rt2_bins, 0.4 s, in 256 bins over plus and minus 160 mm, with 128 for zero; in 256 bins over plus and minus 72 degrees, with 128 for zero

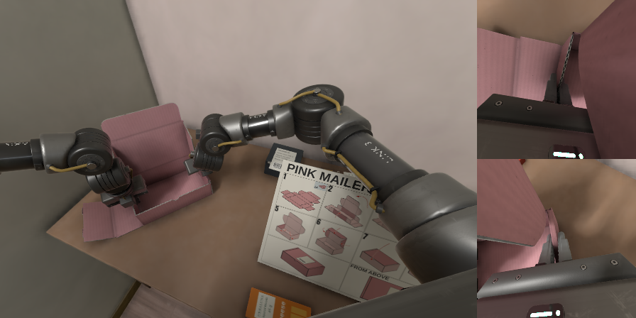R 637 19 58, 61 18 -77, 30 -96 1, 8. L 553 241 26, 29 8 -95, 26 -96 0, 2. Base. Camera 125 -18 594, 68 -15 -72, -22 -98 0

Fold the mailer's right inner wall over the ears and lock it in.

0 128 128 117 128 128 129 241 128 128 128 128 128 128 255 128 128 128
